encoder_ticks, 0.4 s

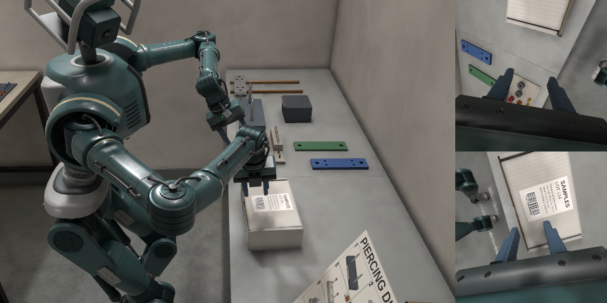R joints 83 52 -87 110 87 -73 -30, 454 -165 156, 12 26 -96, 99 -6 10, 43. L joints 91 30 -93 122 63 -88 3, 427 68 184, 43 0 -90, -90 -1 -43, 60. Torso joints 390. Base. Camera 318 -1085 889, 5 84 -55, 100 -7 0
2991,2643,1061,3302,3043,1218,1707,43,3080,2393,984,3440,2766,1047,2087,60,390,0,0,2048

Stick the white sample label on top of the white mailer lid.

3059,2749,1066,3375,3000,1069,1751,62,3080,2393,984,3440,2766,1046,2088,60,390,0,0,2048
